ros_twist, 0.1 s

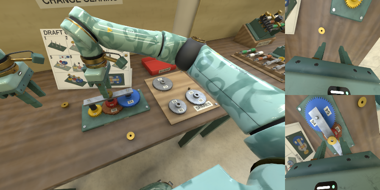R 529 7 120, -1 0 -100, -95 31 1, 44. L 567 245 126, 1 -1 -100, -100 -1 -1, 44. Base. Camera 218 -27 412, 62 -23 -75, -35 -94 0

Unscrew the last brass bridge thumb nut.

right_twist: {linear: {x: 0.000, y: 0.002, z: -0.043}, angular: {x: 0.00, y: 0.00, z: 0.00}}
right_gripper: {position: 0.044}
left_twist: {linear: {x: 0.000, y: 0.000, z: 0.000}, angular: {x: 0.00, y: 0.00, z: 0.00}}
left_gripper: {position: 0.043}
cmd_vel: {linear: {x: 0.000, y: 0.000}, angular: {z: 0.00}}
